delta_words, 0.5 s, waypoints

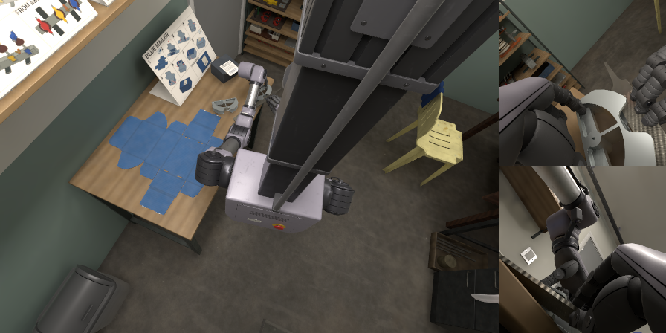R 213 1102 925, -65 7 75, -9 -100 0, 0, tips 16 39 124, 21 53 125, 5 53 125, -11 54 121, -29 50 109. L 158 1085 986, 0 100 1, -68 1 -74, 54, tips 16 -2 124, 25 -99 125, 5 -43 74, -11 -40 66, -27 -37 60. Base. Camera 1940, 9 90 42, 99 -10 0

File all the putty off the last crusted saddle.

R near 1 tipleft 1t506535482i498478489m500488493r500497499l500500500 L left 5 down 5 near 3 cw 16 open 29t498519496i502479492m500500500r500500500l500500500 B500500500
